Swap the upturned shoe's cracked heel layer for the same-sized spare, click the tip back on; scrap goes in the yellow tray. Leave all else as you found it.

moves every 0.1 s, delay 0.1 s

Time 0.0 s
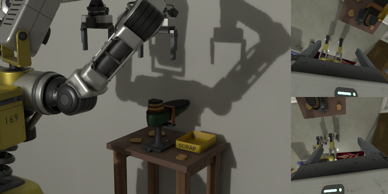C515 R509557566500600500585500447110e498522498 L456556617500600500585500447110e386515606

hold
B505500494
B516500480
B531499463
R502501501 B542498449
R502501500 L502501501 B548497441
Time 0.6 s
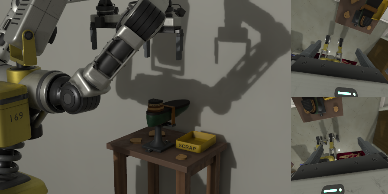C515 R520557564500600500578500437110e500522497 L474556621500600500578500437110e400515617

L501500499 B548497441
B541498449
B529499464
B514500482
R498499500
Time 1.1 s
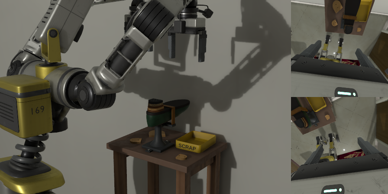C515 R533557559500600500568500427110e504522496 L496556622500600500568500427110e425516631

L498499500
hold
hold
hold
hold
L502505499500500500460
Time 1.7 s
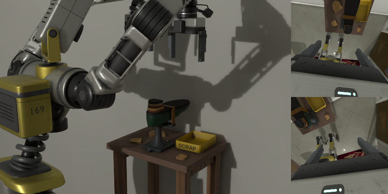C515 R532557559500600500568500427110e504522496 L495556622500600500568500427110e425515630

L504512499500499500460
L508523498500498500470
L512532497500497500500
L514540496500496500500e512509500
L516544495500496500500e515510499
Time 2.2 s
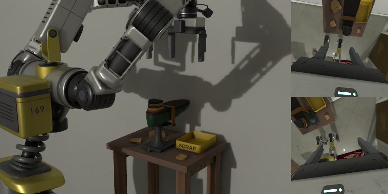C515 R532557559500600500568500427110e504522496 L499568621500600500571500430065e429519631

L517545495500496500500e518515504
L516545495500496500500e519519508
L515542495500496500500e518521507
L513535496500497499500e516520507
L509524497500498499500e511515505
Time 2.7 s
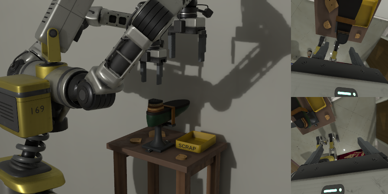C515 R532557559500600500568500427110e504522496 L508594618500600500576500436065e439529634

L505515499
L502507499500499500500
hold
hold
hold
